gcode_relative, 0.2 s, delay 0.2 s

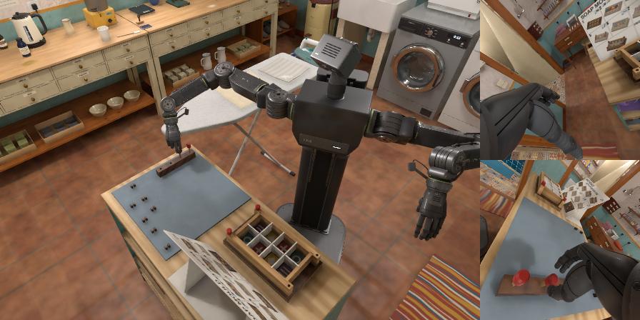R 217 -631 937, 0 0 -100, 83 56 0, 31, tips 12 18 104, 20 61 106, 5 61 105, -8 34 56, -18 33 50. L 418 342 1118, 0 0 -100, -100 0 0, 81, tips 13 10 103, 18 -89 104, 3 -90 105, -11 -90 102, -24 -88 86. Base. Camera 1139 77 1936, -66 -29 -70, -38 93 -2

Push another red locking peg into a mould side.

T1 G91 G1 X0.4 Y-0.1 Z-0.4 A0.0 B0.0 C0.0 S30.6
